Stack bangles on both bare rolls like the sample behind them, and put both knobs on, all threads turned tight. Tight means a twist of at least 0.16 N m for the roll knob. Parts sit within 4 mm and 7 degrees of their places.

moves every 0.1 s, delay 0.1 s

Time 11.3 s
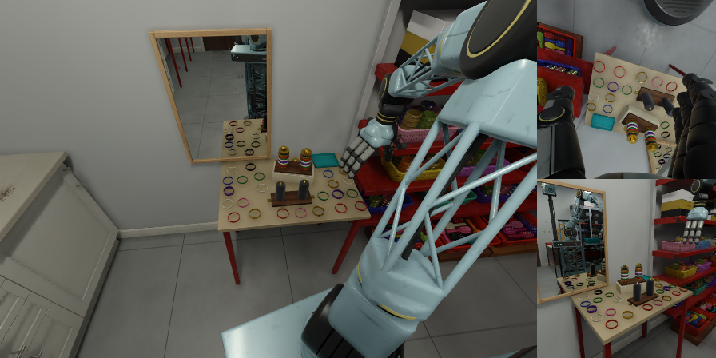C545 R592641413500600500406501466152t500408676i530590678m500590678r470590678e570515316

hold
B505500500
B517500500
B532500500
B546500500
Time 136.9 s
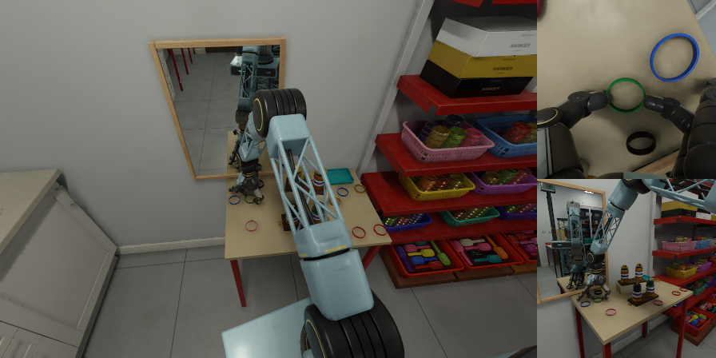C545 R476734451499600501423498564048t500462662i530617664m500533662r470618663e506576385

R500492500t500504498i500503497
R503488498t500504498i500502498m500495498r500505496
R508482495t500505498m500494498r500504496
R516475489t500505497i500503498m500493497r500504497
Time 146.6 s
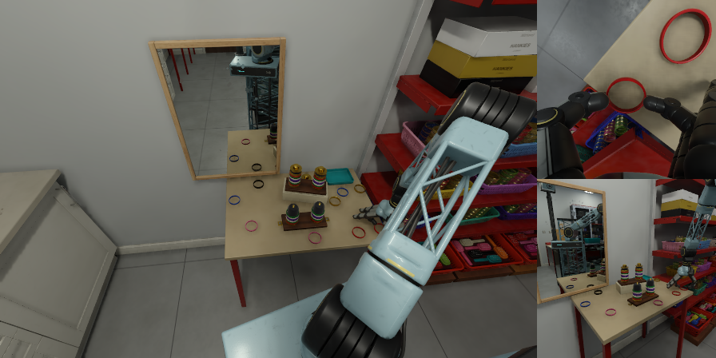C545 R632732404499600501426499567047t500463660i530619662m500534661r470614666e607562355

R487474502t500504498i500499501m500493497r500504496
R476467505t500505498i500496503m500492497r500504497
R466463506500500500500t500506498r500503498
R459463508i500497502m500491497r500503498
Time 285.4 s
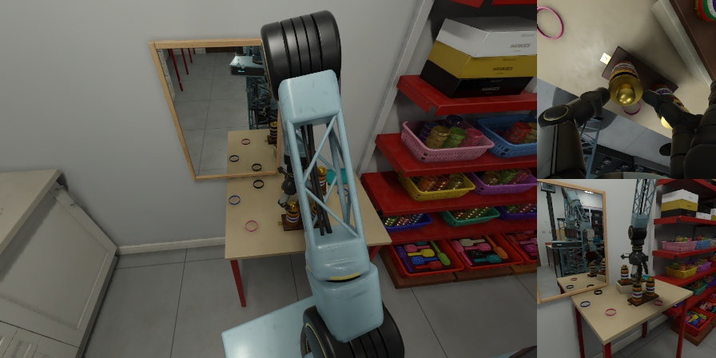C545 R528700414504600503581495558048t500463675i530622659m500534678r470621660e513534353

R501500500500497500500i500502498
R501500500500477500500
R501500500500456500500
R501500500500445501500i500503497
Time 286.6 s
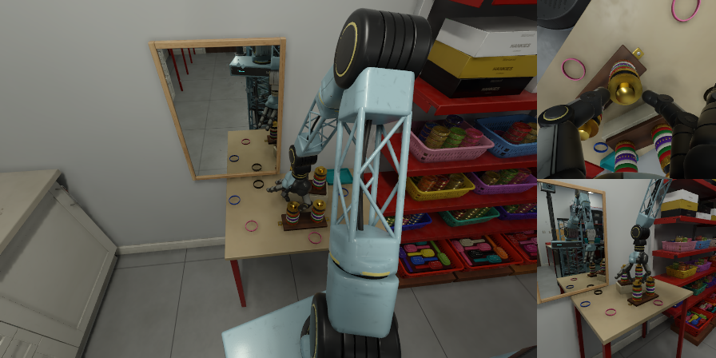C545 R529700415496600503420495560048t500463675i530623659m500534678r470625657e545532355

R500501500499443501500
R500501501500444501500i500504496
R499500501500445501500
R499499500500446501500
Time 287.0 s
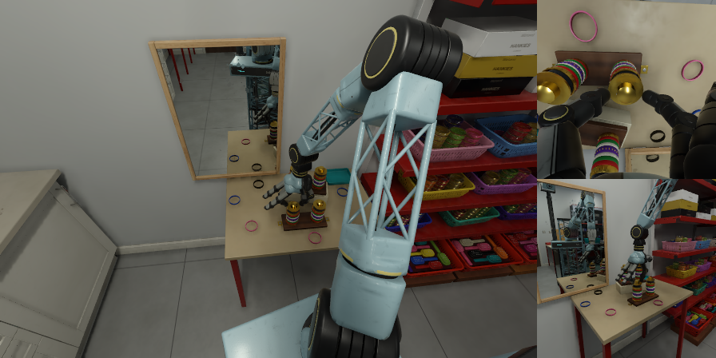C545 R529700415495600499402495482048t500463675i530622659m500534678r470625657e559536357

R499500500500446501500i500503497
R499500500500446501500i500503497
R499500500500446501500
R499500500500446501500m500499500
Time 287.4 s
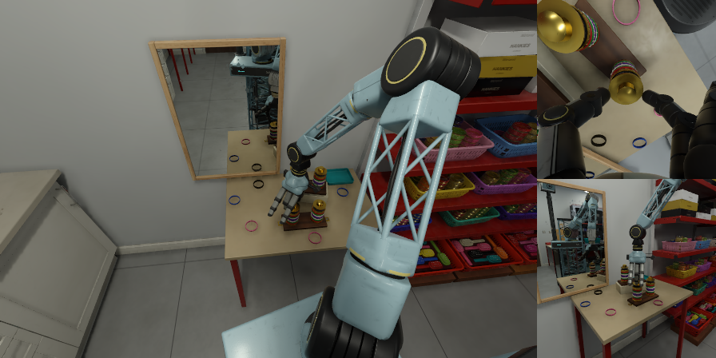C545 R528700415497600495444495418048t500463675i530621660m500534678r470625657e571541359

R499501500500446501500t500503501m500495500
R499500500501447501500t500507501m500492500
R499500500501459500500t500510501m500489500
R500500499500480500500t500512500m500488500
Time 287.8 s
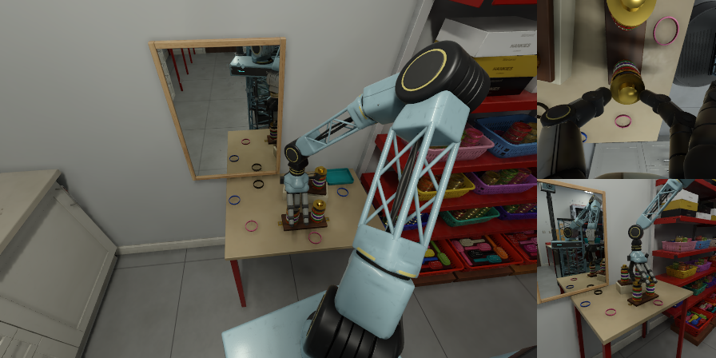C545 R528700415501600495522495403036t500468676i530621661m500527678r470625657e582548361

Rt500511500m500499500
Rt500502498i500503497m500494497r500499501
Rt500505497i500499500m500485494r500496503
Rt500511494i500496503m500475490r500492506
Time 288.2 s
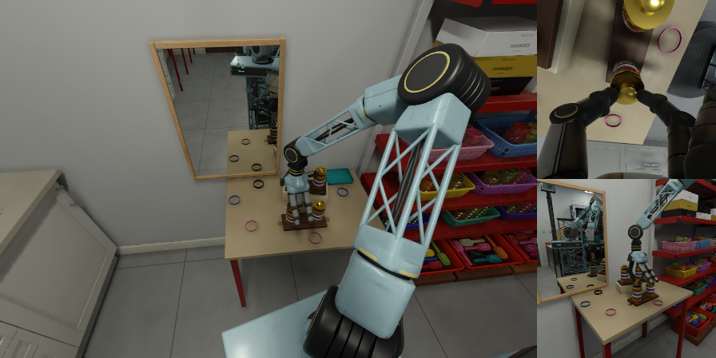C545 R528700415501600495526494404027t500475675i530619662m500525678r470623658e583549361

R500499500500512500500t500513495i500494504m500475490r500493506
R500499501500532499500t500516495i500495503m500474490r500492506e490492498
R500499501500547499500t500516494i500497502r500492506
R500499501500553500500r500492506
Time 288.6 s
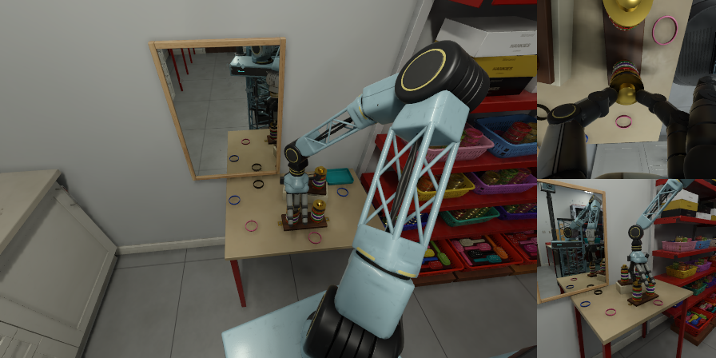C545 R528700415500600495488495401026t500475675i530607671m500523678r470613666e579546360

R500499501500554500500i500502499r500492505
R500499501499554500500r500492505
R500499501499555500500
R500499500499556500500i500501499r500494503
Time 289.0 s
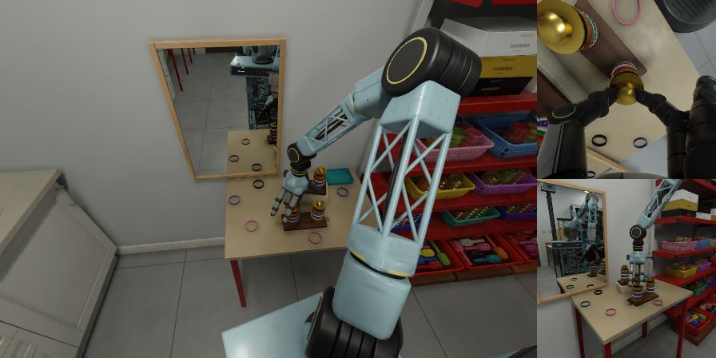C545 R529700415496600496428495431026t500474675i530607671m500523678r470605672e572541359

R500500500500555499500
R500500500500555499500
R500500500500555500500r500496502
R500499500500556500500
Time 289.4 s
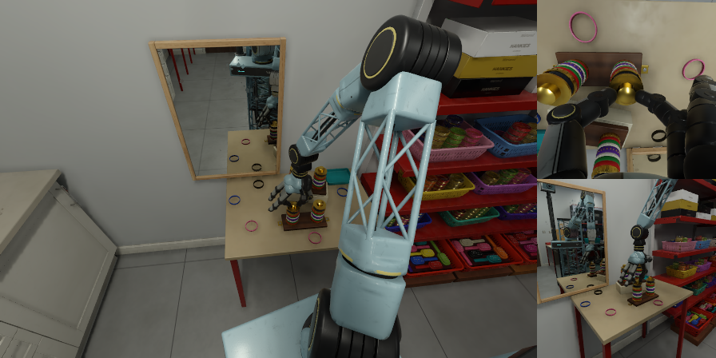C545 R529701415496600500400496504025t500474675i530604673m500522677r470600674e559536357

R500500500500556500500
R500500500500555500500m500477491r500497501
R500500499500555500500
R500500499500555500500
